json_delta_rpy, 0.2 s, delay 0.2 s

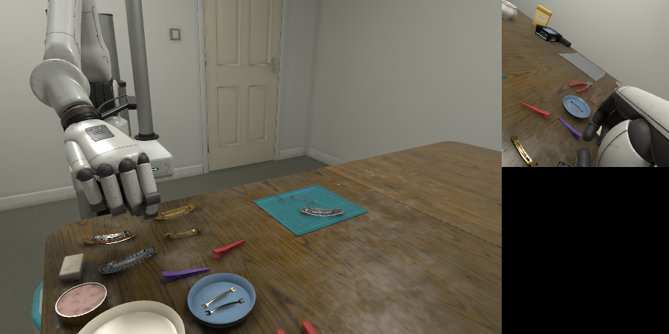R 607 -4 82, 17 14 -97, 96 21 20, 3, tips 24 49 154, 26 85 157, 9 61 105, -14 57 94, -31 56 84. Camera 1123 -87 368, -80 48 -35, 51 86 2

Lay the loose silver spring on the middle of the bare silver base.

{"arm": {"position": {"x": -2.5, "y": 26.4, "z": 11.6}, "rotation": {"roll": 3.8, "pitch": -5.0, "yaw": 4.9}}}
